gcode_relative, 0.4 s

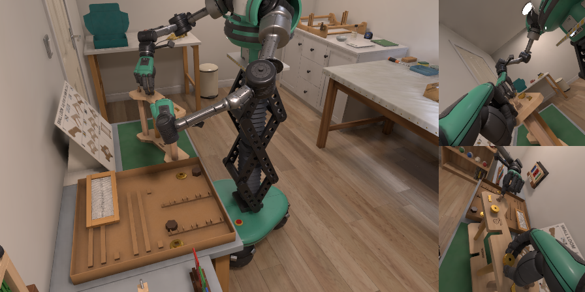R 452 8 248, -2 0 -100, 39 92 -1, 18, tips 14 30 124, 24 64 125, 6 63 125, -10 41 57, -22 41 52. L 427 242 238, -7 -73 -69, 5 68 -73, 0, tips 21 -44 81, 17 -47 124, 6 -43 75, -10 -40 66, -23 -39 59. Base. Camera 565 1252 750, -27 -80 -54, -95 32 0

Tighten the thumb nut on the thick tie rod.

T1 G91 G1 X0.4 Y-0.1 Z0.1 A-0.2 B-0.4 C-16.0 S3.3
T1 M100 (ring) 0.4 1.7 -0.6
T2 M100 (index) 0.1 -0.9 0.8
